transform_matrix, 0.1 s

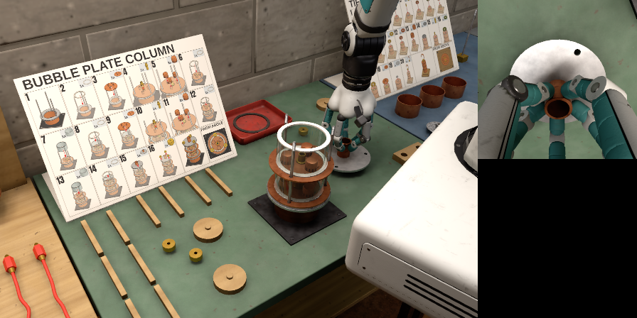R 417 -307 60, 0 0 -100, 96 -29 0, 25, tips 0 -19 146, 19 -6 146, 13 17 147, -13 17 146, -19 -6 147. Base. Camera 38 544 679, 51 -62 -60, -77 -64 0
matrix: 0.286 0.958 0.002 0.417 0.958 -0.286 0.001 -0.307 0.002 0.001 -1.000 0.060; gripper: 0.025; thumb: 0.000 -0.019 0.146; index: 0.019 -0.006 0.146; middle: 0.013 0.017 0.147; ring: -0.013 0.017 0.146; little: -0.019 -0.006 0.147
base: 0.000 0.000 0.000

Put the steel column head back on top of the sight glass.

matrix: 0.286 0.958 0.002 0.417 0.958 -0.286 0.000 -0.308 0.000 0.002 -1.000 0.107; gripper: 0.010; thumb: 0.000 -0.007 0.140; index: 0.002 0.000 0.137; middle: 0.001 0.002 0.137; ring: -0.002 0.004 0.137; little: -0.002 -0.001 0.137
